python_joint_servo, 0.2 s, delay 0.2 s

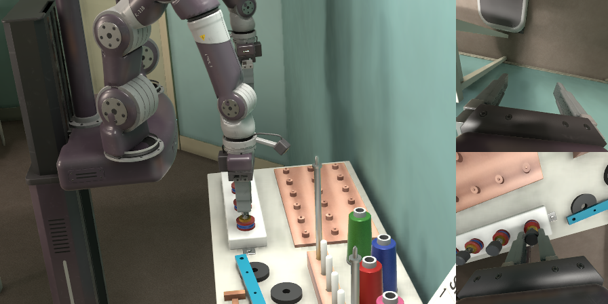R joints 27 4 33 125 0 18 162, 285 -303 69, 0 0 -100, -16 -99 0, 26. L joints 23 7 26 111 0 36 -23, 357 314 121, 0 0 -100, 0 100 0, 94. Torso joints 669. Base. Camera 199 -1622 776, 4 91 -41, 99 -8 -7
right.servo_j([0.473, 0.070, 0.569, 2.185, 0.005, 0.317, 2.826])
right.gripper.move(0.026)
left.servo_j([0.400, 0.123, 0.462, 1.935, -0.001, 0.621, -0.399])
left.gripper.move(0.094)
torso.move(0.669)
base.move(0.000, 0.000, 0.000)

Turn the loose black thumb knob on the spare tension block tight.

right.servo_j([0.471, 0.070, 0.569, 2.185, 0.006, 0.318, 2.827])
right.gripper.move(0.041)
